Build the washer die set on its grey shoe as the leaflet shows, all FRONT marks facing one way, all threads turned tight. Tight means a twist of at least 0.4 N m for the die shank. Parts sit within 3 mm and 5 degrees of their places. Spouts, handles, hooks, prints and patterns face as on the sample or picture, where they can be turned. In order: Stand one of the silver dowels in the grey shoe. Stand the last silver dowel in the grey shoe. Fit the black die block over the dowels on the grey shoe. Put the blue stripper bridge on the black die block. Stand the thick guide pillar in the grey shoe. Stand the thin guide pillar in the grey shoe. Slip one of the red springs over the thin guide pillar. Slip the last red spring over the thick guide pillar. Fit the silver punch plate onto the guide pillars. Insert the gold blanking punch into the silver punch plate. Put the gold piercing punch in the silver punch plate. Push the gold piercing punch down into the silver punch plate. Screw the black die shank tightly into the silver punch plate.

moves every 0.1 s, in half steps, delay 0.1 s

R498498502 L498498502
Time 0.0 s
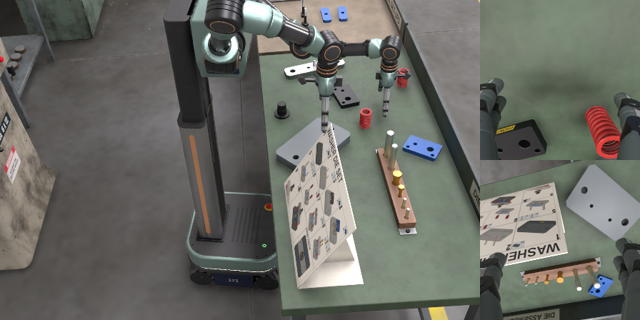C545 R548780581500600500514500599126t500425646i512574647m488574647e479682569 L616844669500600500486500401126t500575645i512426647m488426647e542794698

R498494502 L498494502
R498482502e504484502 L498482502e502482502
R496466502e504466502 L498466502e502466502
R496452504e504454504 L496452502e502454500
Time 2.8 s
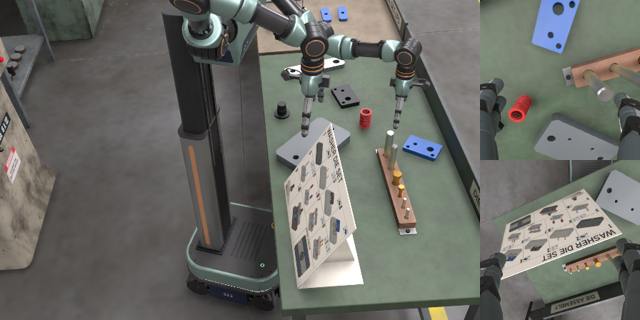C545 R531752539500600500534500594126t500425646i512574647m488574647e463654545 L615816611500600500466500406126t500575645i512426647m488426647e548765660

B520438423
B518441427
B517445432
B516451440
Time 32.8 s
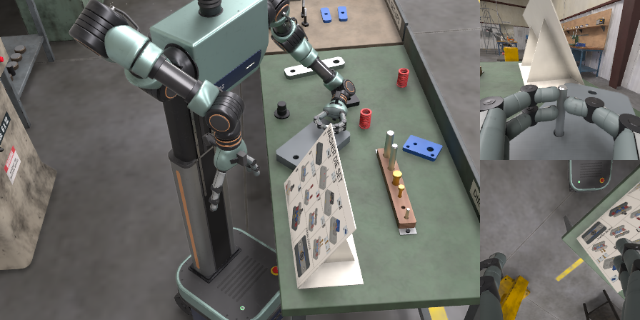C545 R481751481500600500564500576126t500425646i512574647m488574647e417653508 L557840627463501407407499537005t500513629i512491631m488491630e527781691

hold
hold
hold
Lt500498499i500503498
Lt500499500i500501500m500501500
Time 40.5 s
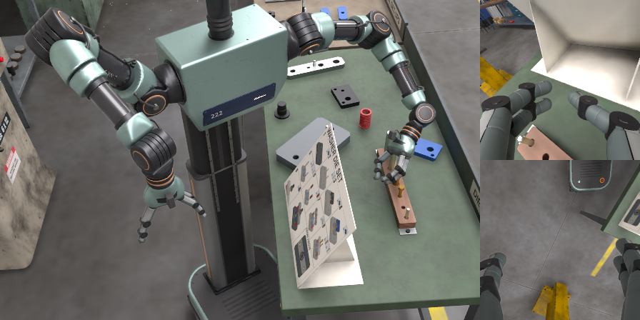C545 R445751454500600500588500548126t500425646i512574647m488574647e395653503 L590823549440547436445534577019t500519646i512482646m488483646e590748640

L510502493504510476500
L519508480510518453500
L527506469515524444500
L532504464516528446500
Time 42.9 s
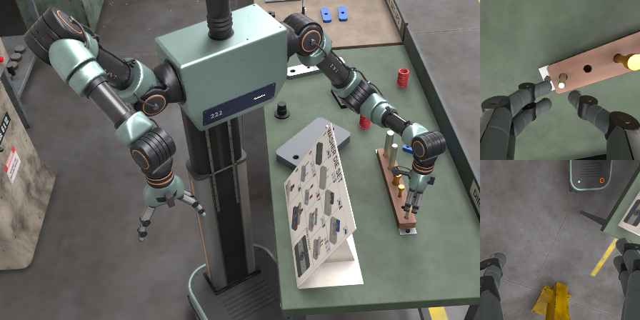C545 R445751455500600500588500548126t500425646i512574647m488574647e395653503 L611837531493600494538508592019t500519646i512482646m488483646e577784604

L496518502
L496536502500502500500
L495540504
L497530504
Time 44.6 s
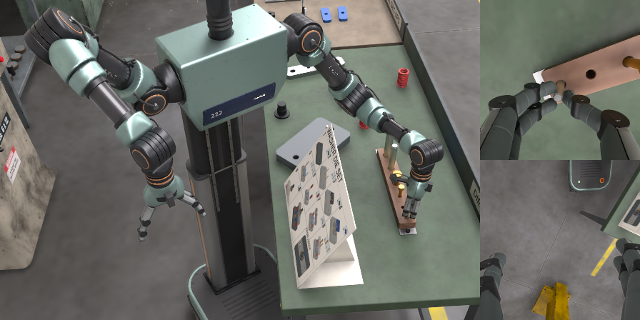C545 R445751455500600500588500548126t500425646i512574647m488574647e395653503 L611845532493600494539508592004t500510646i512488647m488490646e574786603

Lm500505500
Lt500497499i500503499m500501499
Lt500491497i500507498m500503498
Lt500486494i500511496m500506496
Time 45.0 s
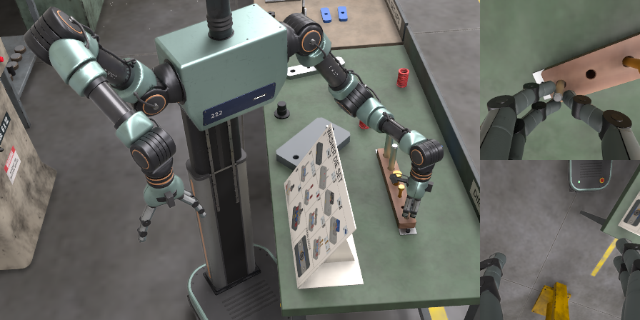C545 R445751455500600500588500548126t500425646i512574647m488574647e395653503 L611845532493600494539508592003t500511645i512487647m488495646e574786603

Lt500487494i500512496m500507497
Li500513495
Lt500490495m500504498
hold
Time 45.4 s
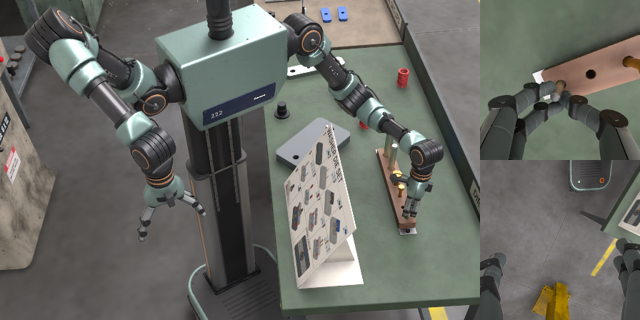C545 R445751455500600500588500548126t500425646i512574647m488574647e395653503 L611845532493600494539508592000t500507644i512487647m488498644e574786603

hold
hold
hold
L499496503
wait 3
L499478503
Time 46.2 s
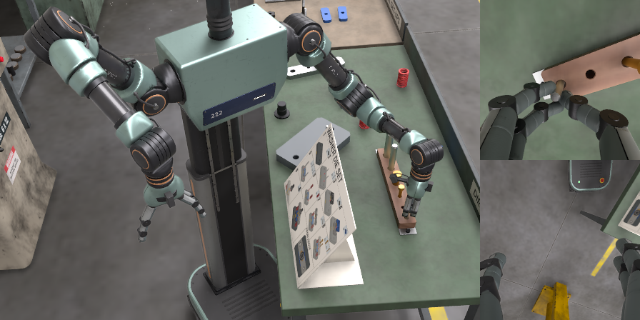C545 R445751455500600500588500548126t500425646i512574647m488574647e395653503 L611845532493600494539508592000t500507644i512487647m488498644e574786604

L496454504
L480438510500504500500
L465440515500508500500
L458454519500510500500
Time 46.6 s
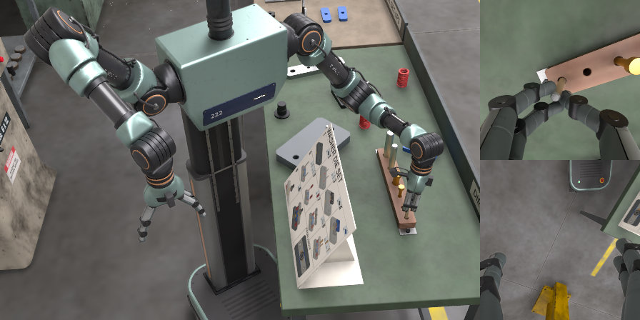C545 R445751455500600500588500548126t500425646i512574647m488574647e395653503 L610839532493600494539508592000t500507644i512487647m488498644e576784606

L460472518501508502500
L472488511501506502500
hold
Lt500490496i500514494
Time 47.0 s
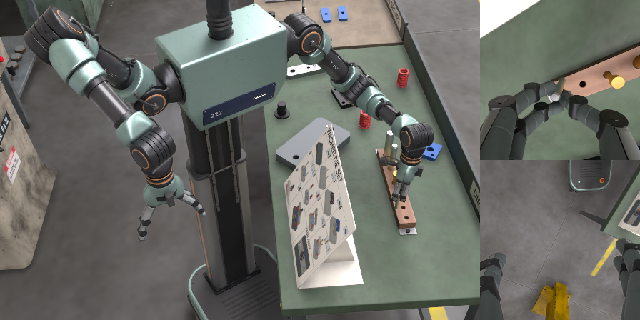C545 R445751455500600500588500548126t500425646i512574647m488574647e395653503 L602830536493600495545508589000t500507644i512487647m488498644e576783611

hold
hold
hold
B498499503
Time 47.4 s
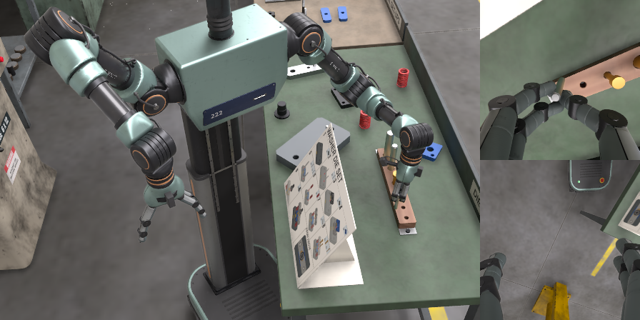C545 R445751454500600500588500548126t500425646i512574647m488574647e395653503 L602831535492600495546508589000t500507645i512487647m488498644e576783611

B492495514
B483489529
B475482545
B468477557
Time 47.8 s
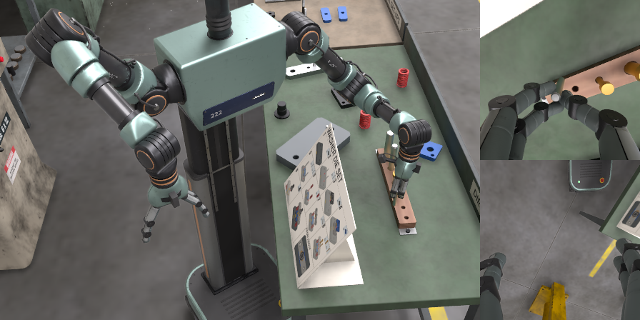C545 R448752455500600501586500552126t500425646i512574647m488574647e394654502 L601831542492600495542508590000t500507645i512487647m488498644e572783617

L490492506497500499500 B463473567
B459471571
B459470574
B459471574
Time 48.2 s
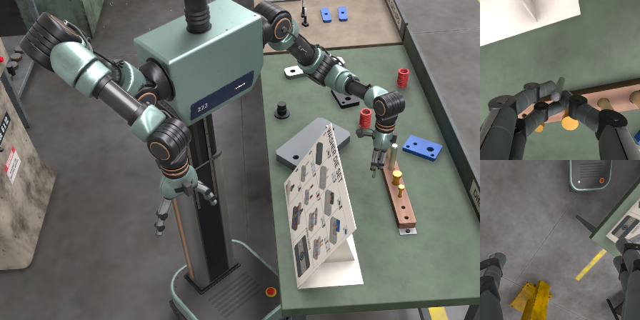C545 R453751461500600500575500566126t500425646i512574647m488574647e393654497 L588830575494600492525509596000t500507645i512487647m488498644e547782644

B463473568
B468477558
B474481549
B483488533
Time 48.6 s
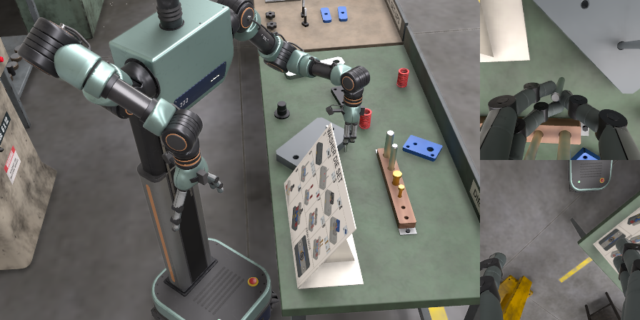C545 R460751468500600500560500580126t500425646i512574647m488574647e395653491 L570830606495600491505509599000t500507645i512487647m488498644e515783665

B491494517
hold
hold
L504502502
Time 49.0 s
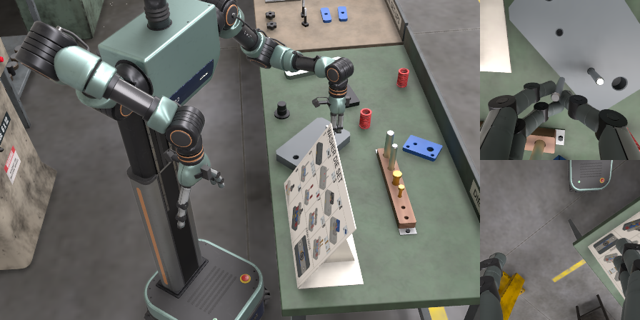C545 R461751470500600500555500584126t500425646i512574647m488574647e395653489 L562830615496600491499509600000t500507645i512487647m488498644e504783670

hold
hold
hold
hold
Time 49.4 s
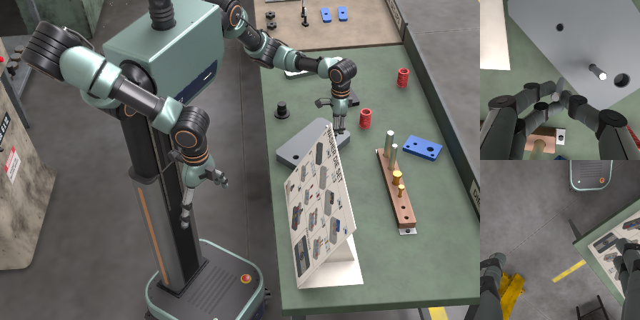C545 R462751470500600500555500583126t500425646i512574647m488574647e395653489 L563831615496600491499509600000t500507645i512487647m488498644e505782671

hold
hold
hold
L474498497500506500500
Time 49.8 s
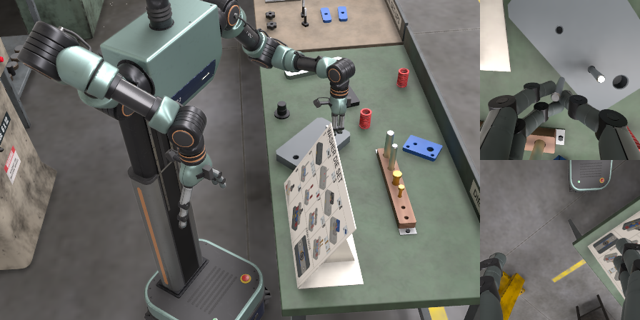C545 R461751470500600500555500583126t500425646i512574647m488574647e395653489 L563830615496600491499509600000t500507645i512487647m488498644e505783670

L444496492500512500500
L416496490500516500500
L408498487500516500500
L428510488500514500500
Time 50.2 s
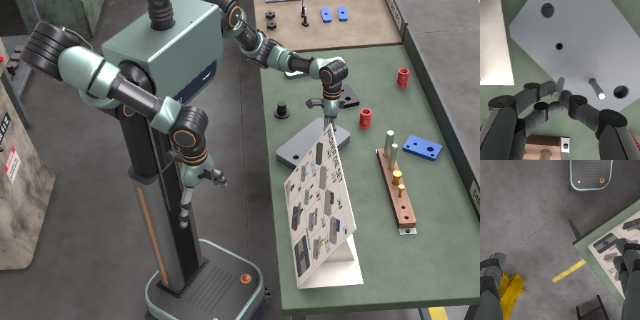C545 R462751470500600500555500583126t500425646i512574647m488574647e395653489 L554830613495600492506509599000t500507645i512487647m488498644e500784673

L460518493500510500500
L484516498i500515494
hold
hold
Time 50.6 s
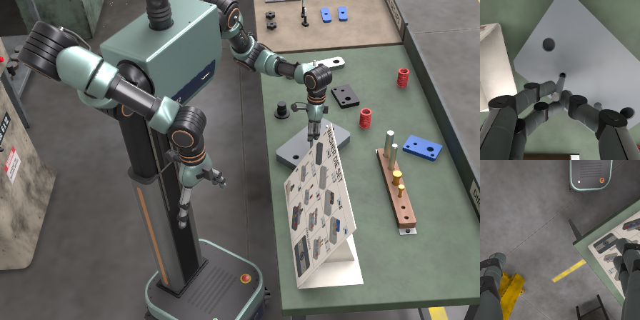C545 R461751470500600500555500583126t500425646i512574647m488574647e395653489 L543833611495600492513509599000t500507645i512487647m488498644e492787672

hold
hold
hold
hold
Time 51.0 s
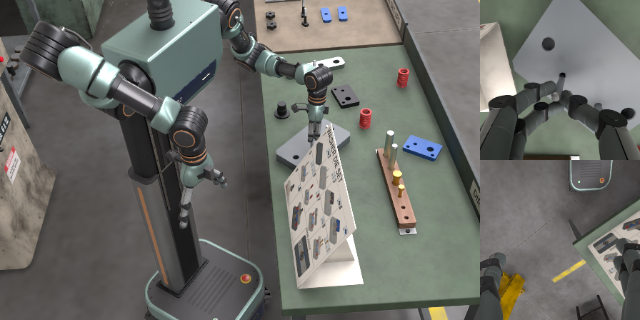C545 R462751470500600500555500583126t500425646i512574647m488574647e395653489 L543833612495600492513509599000t500507645i512488647m488498644e491787673

L498498502
hold
hold
hold
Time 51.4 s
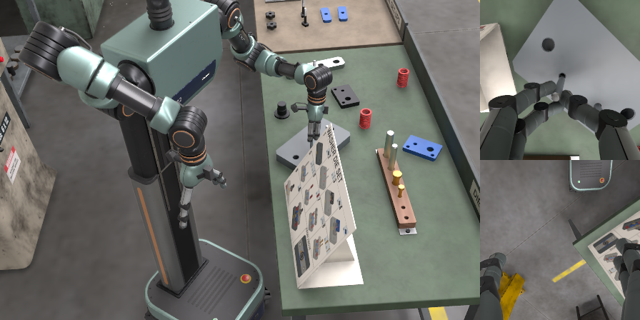C545 R462751470500600500555500583126t500425646i512574647m488574647e395653489 L543833612495600492513509599000t500507645i512488647m488498644e492787673

hold
L496506502498500502500
L498516504494500504500
L498520504494500504500
L498518504
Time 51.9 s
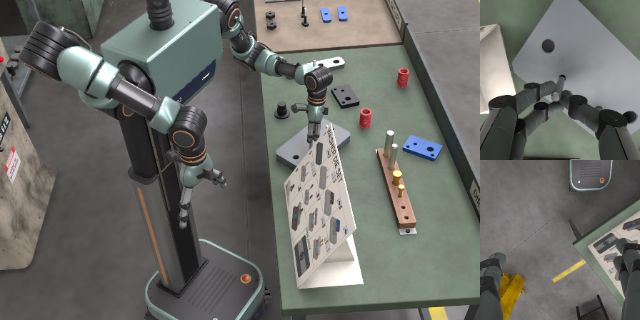C545 R462751470500600500555500583126t500425646i512574647m488574647e395653489 L543835612493599490513511599000t500507645i512488647m488498644e491786674

L498518502
L498516502
L498510502
hold
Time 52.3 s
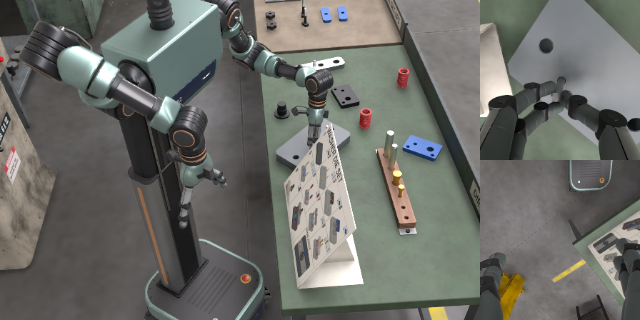C545 R462751470500600500555500583126t500425646i512574647m488574647e395653489 L543839612493599489513512598000t500506644i512487647m488498644e490786674

hold
hold
L498502502t500494497i500512495m500503499
L496496500t500498499i500504499m500501500
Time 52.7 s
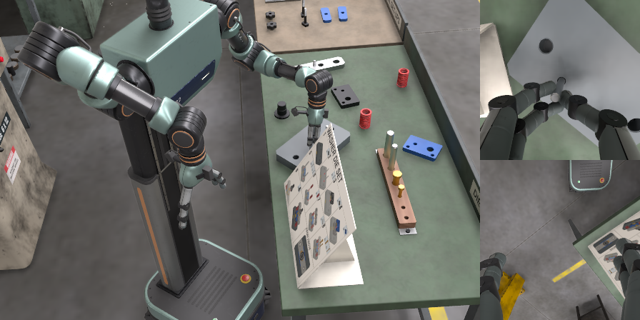C545 R462751470500600500555500583126t500425646i512574647m488574647e395653489 L543839612493599489513512598000t500506644i512487647m488498644e490786673

Lt500501500i500499500m500499500
L496494500t500502500i500498500m500498500
L496480500t500503500i500497500m500496500
L496464500t500504500i500496500m500495500
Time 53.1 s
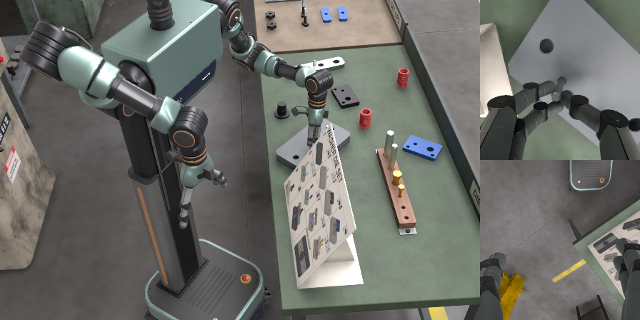C545 R462751470500600500555500583126t500425646i512574647m488574647e395653489 L543838612492599489513512598000t500508645i512486647m488497644e490786673

L498456500t500512500i500490500m500486502
L498458502t500512500i500494500m500486502
L500472502t500509501i500497500m500488502
hold
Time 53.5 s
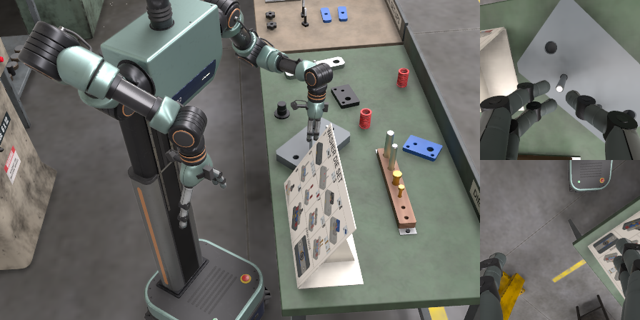C545 R462751470500600500555500583126t500425646i512574647m488574647e395653489 L543831612493599489513512598018t500518645i512479647m488487645e494783676

hold
hold
hold
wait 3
L520492511500512498500t500508500i500493500m500491501
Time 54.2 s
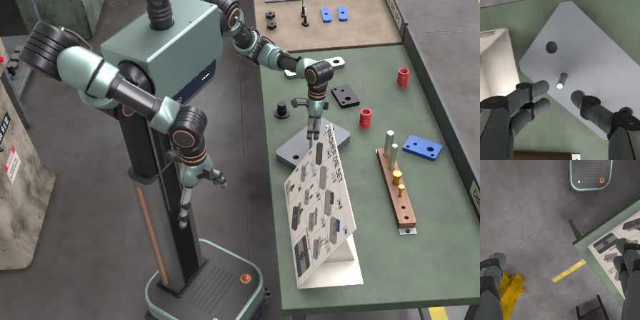C545 R462751470500600500555500583126t500425646i512574647m488574647e395653489 L543829612493599489513512598025t500522646i512479647m488481646e495783677

L545486523500524496500t500516500i500484500m500483501
L573484540500532494500t500523499i500477499m500475500
L593486555500536494500t500525500i500475500m500474500
L598488567502538494500
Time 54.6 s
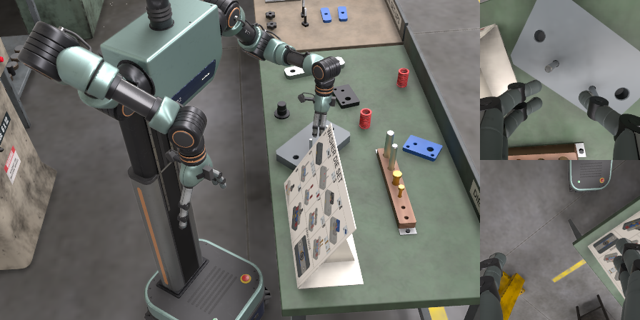C545 R462751470500600500555500583126t500425646i512574647m488574647e395653489 L551827616493599490527511595051t500535646i512467647m488467647e502778680

L596490577502538492500t500510500i500489500
L586494584500536492500
L579496594500538494500
L567500604502538494500
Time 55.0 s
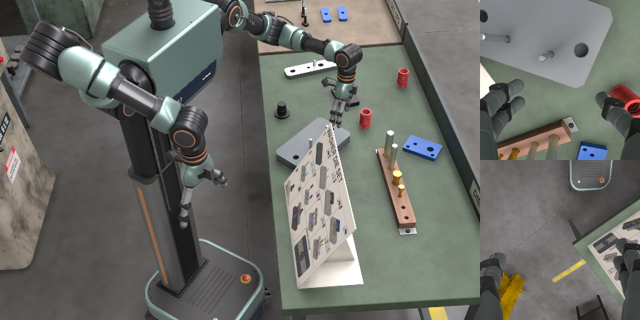C545 R462751470500600500555500583126t500425646i512574647m488574647e395653489 L572826631495600493552509585086t500552646i512449647m488449647e512767684

L557504610502538494500
L543510615504538494500
L531514619504538494500
L517520621502538494500
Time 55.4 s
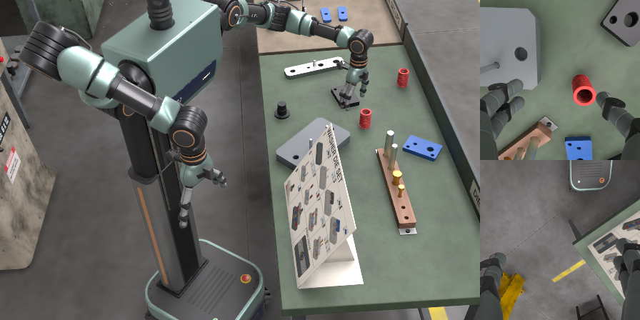C545 R462751470500600500555500583126t500425646i512574647m488574647e395653489 L585827654496600495573506568087t500553646i512448647m488449647e515757690

L505524616502536494500
L495532616504534494500
L489542612504534496500
L483558596504534496500
